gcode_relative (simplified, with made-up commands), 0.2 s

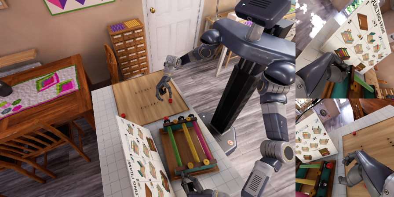R 474 -124 1006, 16 83 -54, 83 -41 -38, 43, tips 15 18 124, 24 76 126, 6 76 126, -10 40 66, -21 39 60. L 640 277 949, -8 -99 -12, -91 2 41, 0, tips 16 -45 121, 25 -52 126, 4 -47 124, -10 -41 60, -21 -40 55. Base. Camera 805 379 1715, -25 -60 -76, -87 49 -10

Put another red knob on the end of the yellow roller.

T1 G91 G1 X-10.8 Y-7.6 Z4.9 A-7.7 B0.5 C2.2 S42.6
